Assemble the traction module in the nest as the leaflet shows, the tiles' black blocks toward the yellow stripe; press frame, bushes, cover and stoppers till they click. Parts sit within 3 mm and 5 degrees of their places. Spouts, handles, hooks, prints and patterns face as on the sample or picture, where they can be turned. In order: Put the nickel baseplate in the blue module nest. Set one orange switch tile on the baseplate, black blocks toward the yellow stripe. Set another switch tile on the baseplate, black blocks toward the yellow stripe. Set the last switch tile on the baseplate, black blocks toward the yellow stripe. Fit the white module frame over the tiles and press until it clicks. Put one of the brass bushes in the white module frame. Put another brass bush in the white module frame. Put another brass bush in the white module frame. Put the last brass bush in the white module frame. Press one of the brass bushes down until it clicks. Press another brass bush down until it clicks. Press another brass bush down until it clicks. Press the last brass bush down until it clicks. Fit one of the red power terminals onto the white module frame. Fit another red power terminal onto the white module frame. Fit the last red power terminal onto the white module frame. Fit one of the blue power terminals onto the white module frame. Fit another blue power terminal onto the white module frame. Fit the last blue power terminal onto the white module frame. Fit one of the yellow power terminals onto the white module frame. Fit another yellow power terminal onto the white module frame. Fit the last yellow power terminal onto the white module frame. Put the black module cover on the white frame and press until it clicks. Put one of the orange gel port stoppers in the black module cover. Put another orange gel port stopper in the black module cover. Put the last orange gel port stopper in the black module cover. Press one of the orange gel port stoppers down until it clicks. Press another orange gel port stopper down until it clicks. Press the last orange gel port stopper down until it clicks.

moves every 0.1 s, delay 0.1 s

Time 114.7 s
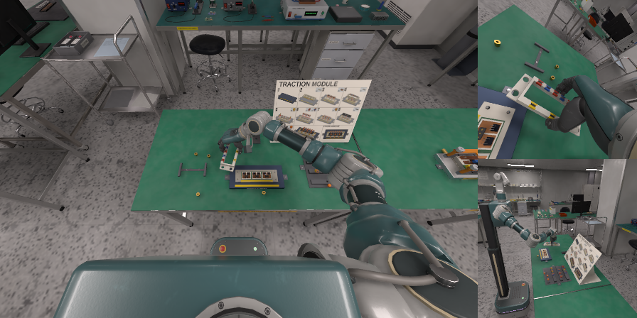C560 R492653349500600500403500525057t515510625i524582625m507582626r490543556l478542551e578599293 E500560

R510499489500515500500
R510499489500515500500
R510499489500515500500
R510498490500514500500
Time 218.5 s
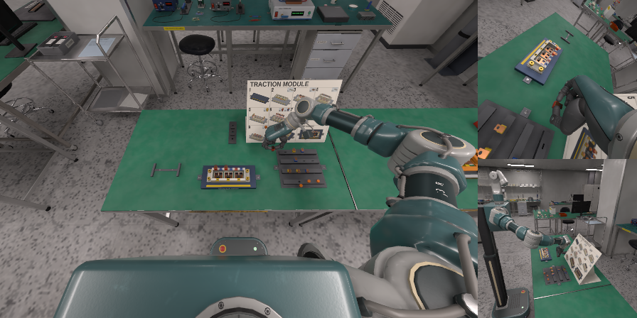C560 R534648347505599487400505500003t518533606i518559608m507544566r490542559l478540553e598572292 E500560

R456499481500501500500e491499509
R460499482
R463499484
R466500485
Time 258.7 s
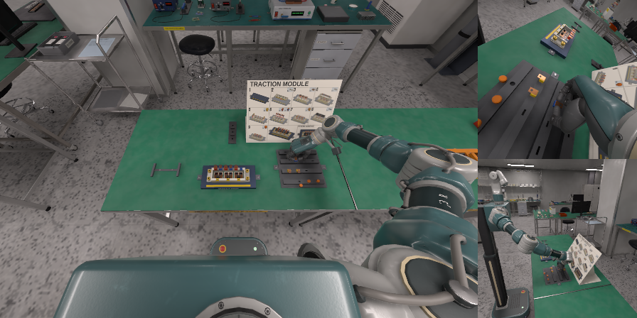C560 R567666343501599487400501500003t517534607i518560608m507543574r490540566l479539559e603578285 E500560

Rt501500499i501498499m500500499r500500499l500500499
Rt501502498m500500497r500500497l500500497
Rt500504499i500497499
Rt500503499i500497499m500500497r500500497l501501497
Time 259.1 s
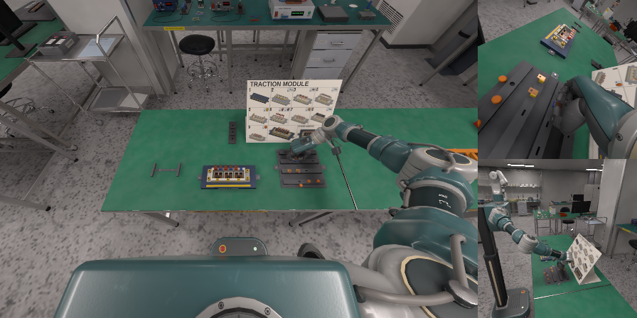C560 R567666343501599487400501500003t518533606i519559608m507543572r490540563l478539557e603578285 E500560

Rm500500497r500500497
Rm500500497l500501498
R499499499m500500497r500501498l500500498
R499494499
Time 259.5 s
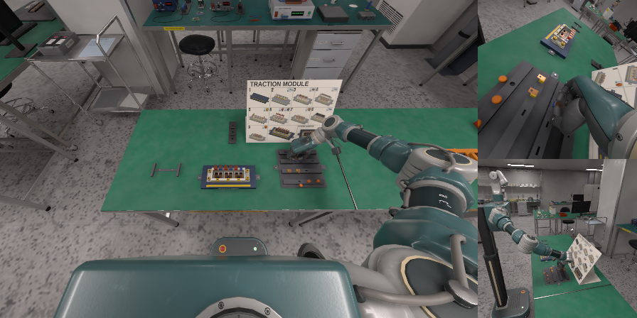C560 R567666343501599487400501500003t517533606i518559608m507543568r490540560l479541555e603578285 E500560

R499488499
R499482499
R497479498
R492473498
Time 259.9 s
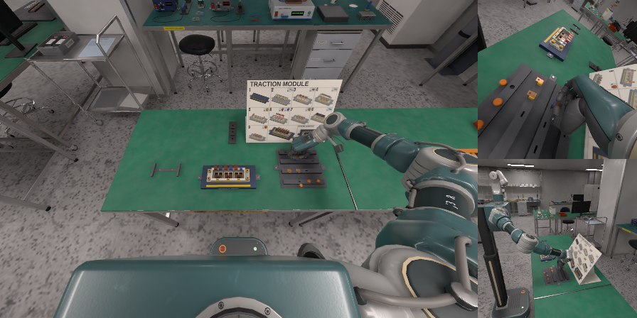C560 R567660343501599487400501500003t518533606i518559608m507543567r490541559l479540554e605575283 E500560

R483469496
R470473493e504487501
R458481491
R450490490
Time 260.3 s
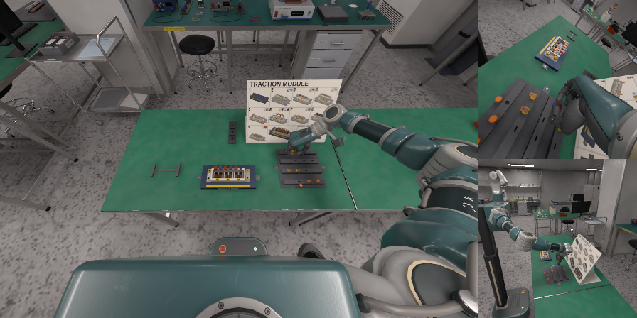C560 R556649341501599487400501500003t518533606i518559608m507543567r490541559l479540554e607570283 E500560

R446496489
R446498488500501500500e490501513
R449499488
R453499490
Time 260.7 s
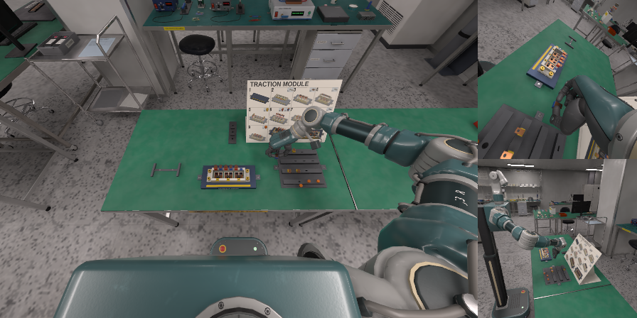C560 R537648338501599487400501500003t518533606i518559608m507543567r490541559l479540554e605570286 E500560

R457500491
R461499492
R464499492
R467500492500501500500e487501513
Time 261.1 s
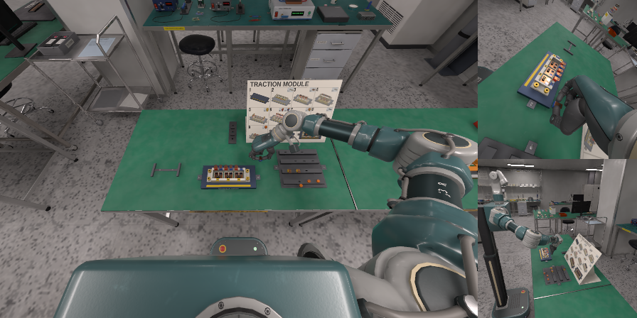C560 R520648334501599487400501501003t518533606i518559608m507543567r490541559l479540554e600572291 E500560

R468501493e487499513
R470501494
R472503493
R475507494
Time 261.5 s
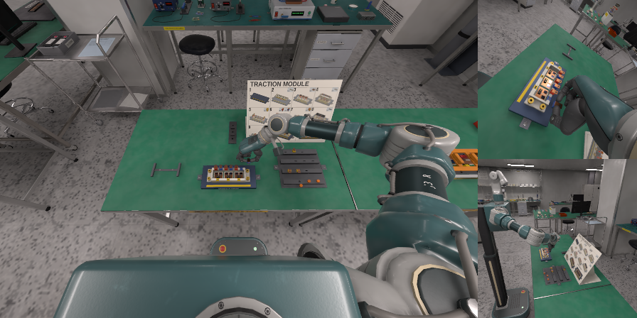C560 R507649332501599486400501501003t518533606i518559608m507543567r490541559l479540554e592572298 E500560

R478512494
R486516496
R493517498
R499511500501501501500
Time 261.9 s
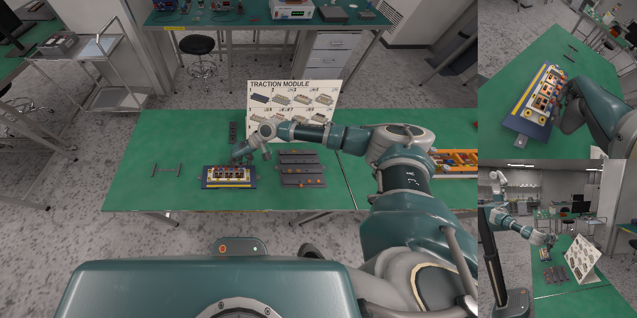C560 R501654330501599486400502501003t518533606i518559608m507543567r490541559l479540554e589575300 E500560

R499504499
hold
hold
hold
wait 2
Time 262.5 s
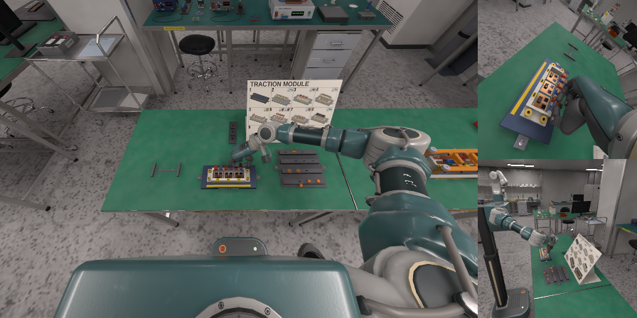C560 R501656330500599487400500502003t518533606i518559608m507543567r490541559l479540554e588577299 E500560

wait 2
R501500499499500499500
R502501499498501499500
R501503499
R500505499
R500506499
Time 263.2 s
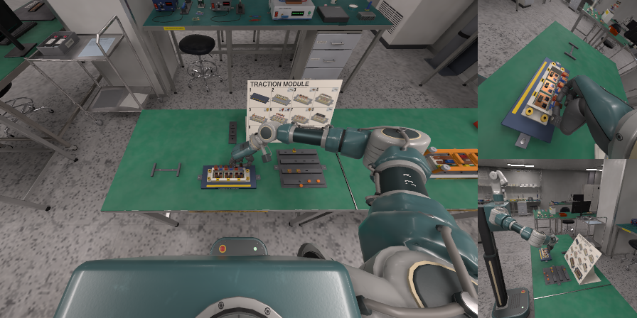C560 R502657330501599485400501503003t518533606i518559608m507543567r490541559l479540554e588578299 E500560

R499505499
R499503499
hold
hold
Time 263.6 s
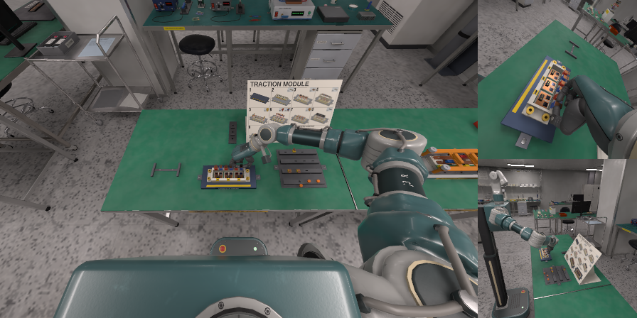C560 R502659330501599485400501503003t518533606i518559608m507543567r490541559l479540554e587579299 E500560

R499500499
Rt500502499
Rt500501500i500499500
Rt500499500i500501500
Rt500498500i500502500
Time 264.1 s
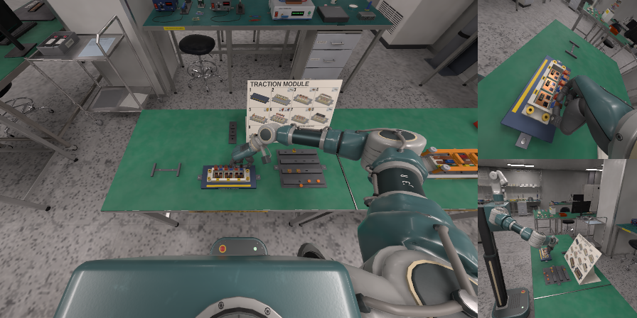C560 R502659330501599485400501503003t517533606i518559608m507543567r490541559l479540554e587579299 E500560

Rt500497500i500503500
Ri499504500m500500503r500500502l500500502
Rm500500504l500499502
Rl500499502
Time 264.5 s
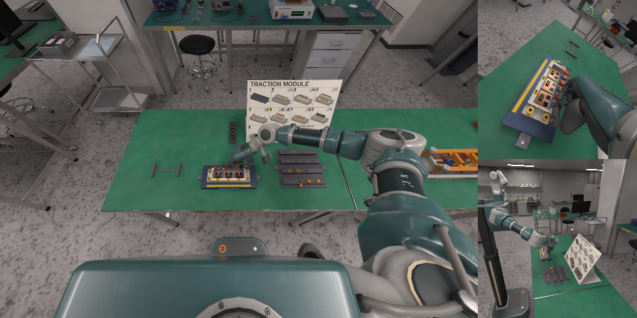C560 R502659330501599485400501503007t517530606i518562608m507543569r490541561l478540555e587579299 E500560

Ri500502500r500500502
Rl500500501
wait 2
R499491499i500499500
R501483499e505488501
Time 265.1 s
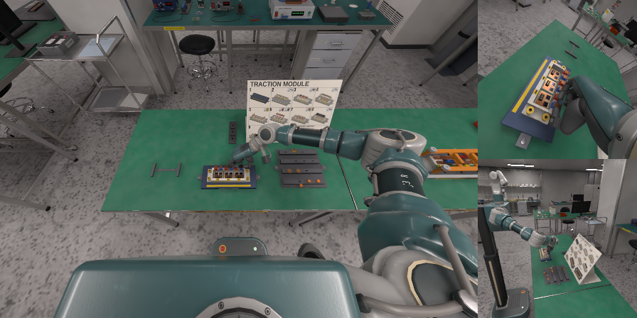C560 R502658330501599485400501503009t517530606i518564608m507543571r490541563l478539557e588578299 E500560

R512477500500500499500m500500501r500499501l501500501
R525479500m500500502r500500502l501500502
R539485500500499499500m500500503
R548493500r500500502l500500502
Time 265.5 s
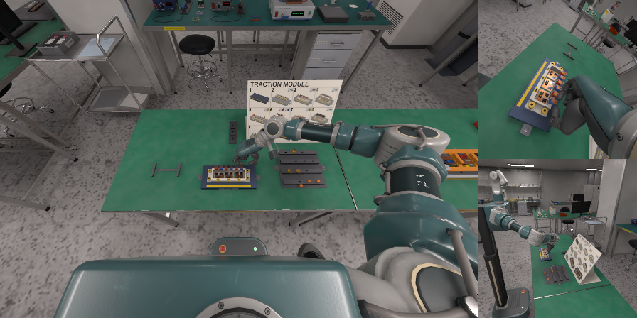C560 R511650331502599485400502503008t518530606i518564608m507543573r490541565l479539558e595573295 E500560

R553498500500499499500e526494476
R554500501500499499500e524493476
R554500501501498498500e521492478
R554501501e518494479
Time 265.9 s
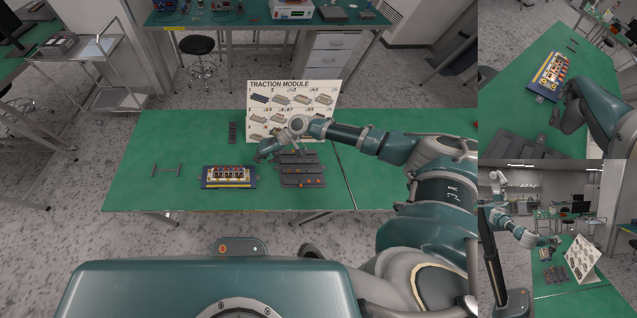C560 R533650331503599486400503501008t518530606i518564608m507543574r491540566l479539560e605570286 E500560

R551503501e515496481
R547507501500499499500
R536516500
R524522500
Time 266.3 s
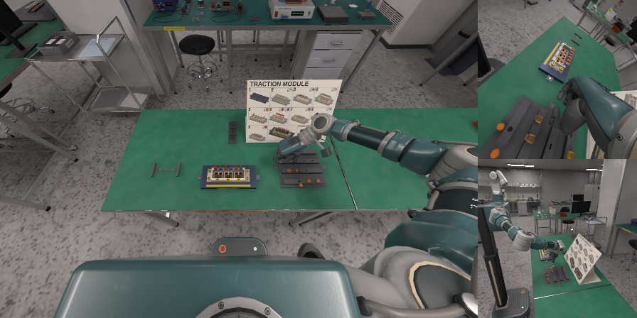C560 R551652332504599487400504500008t518530606i518564608m507543574r491540566l479539560e609568280 E500560

R511524499
R503520500
R499512499
hold
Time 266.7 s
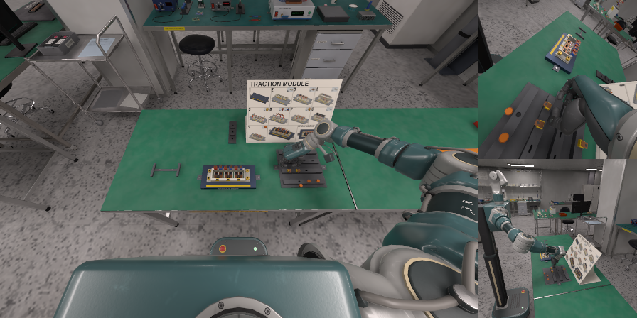C560 R556661332504599486400504499008t518530606i518564608m507543574r491540566l479539560e609572279 E500560

hold
hold
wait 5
R501503494
R502508490501500499500
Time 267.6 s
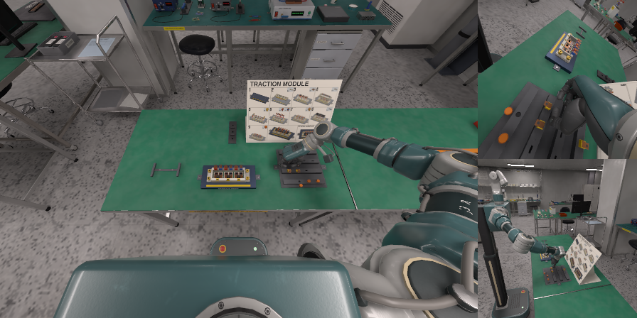C560 R556662332505599487400505499008t518530606i518564608m507543574r491540566l479539560e609573279 E500560

R502511491
R501509495
R500506498
hold
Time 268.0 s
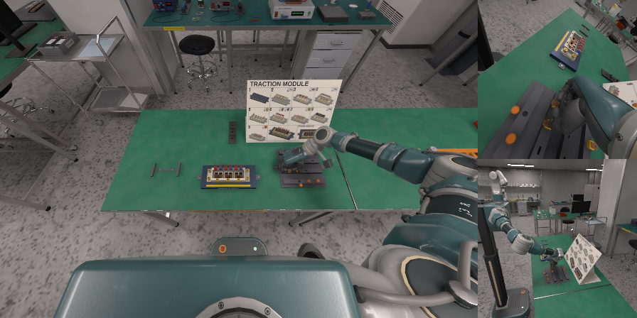C560 R557666329506599487400506499008t518530606i518564608m507543574r491540566l479539560e609574278 E500560

hold
hold
Rt500505500i501495500
hold
Ri500495500
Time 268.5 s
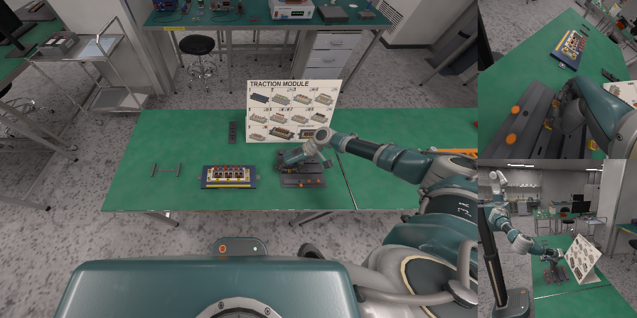C560 R557666330506599487400506499005t518532607i518561608m507543574r491540566l479539560e609574278 E500560

Rt500499500i500497500
Rt500500499i500498499m500500499r500500499l500500499
Rt500501498i500497498m500500497r500500497l500500497
Rt500503498i500497498
